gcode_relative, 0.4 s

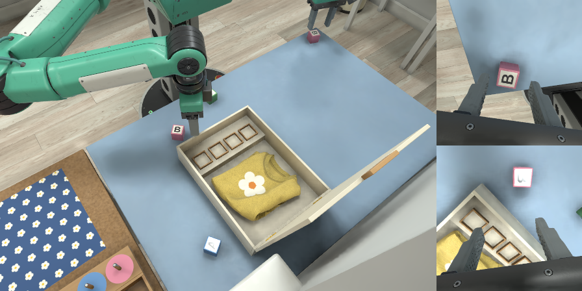R 481 -260 881, 0 1 -100, -87 50 1, 67. L 346 312 834, 0 0 -100, -32 -95 0, 52. Camera 882 -466 1474, -43 30 -85, 56 83 1

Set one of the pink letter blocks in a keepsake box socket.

T1 G91 G1 X-34.5 Y-18.2 Z-15.7 A-0.4 B0.1 C-8.3 S53.1
T2 G91 G1 X-0.4 Y-0.2 Z0.2
